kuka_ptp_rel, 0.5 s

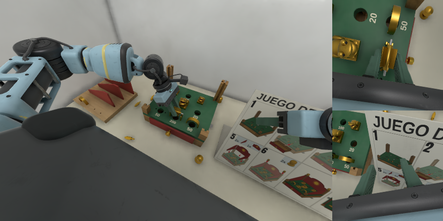R joints 92 41 -46 134 -116 102 49, 465 -145 247, 52 24 -82, 43 -90 0, 49. L joints 118 51 -98 112 -76 59 -34, 467 141 121, 0 -47 -88, -100 1 0, 25. Torso joints 409. Base. Camera 179 36 508, 55 29 -78, 47 -88 0

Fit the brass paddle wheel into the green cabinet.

L: PTP_REL {A1 -0.52, A2 -0.19, A3 -0.10, A4 -0.31, A5 -0.37, A6 -0.32, A7 -0.18}
L: GRIP(0.3)
